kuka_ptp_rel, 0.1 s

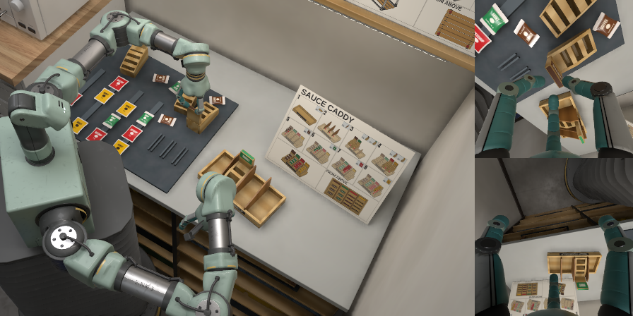R joints 91 47 -74 123 -127 130 120, 402 -206 238, 0 0 -100, 0 100 0, 142, tips 0 -82 147, 71 41 147, -71 41 147. L joints 83 51 -79 102 -133 119 47, 494 291 161, 0 0 -100, 80 60 0, 32, tips 0 24 146, 21 -12 146, -20 -12 147. Torso joints 347. Base. Camera 168 -780 1575, 24 49 -84, 95 -31 9

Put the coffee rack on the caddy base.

L: GRIP(31.6)
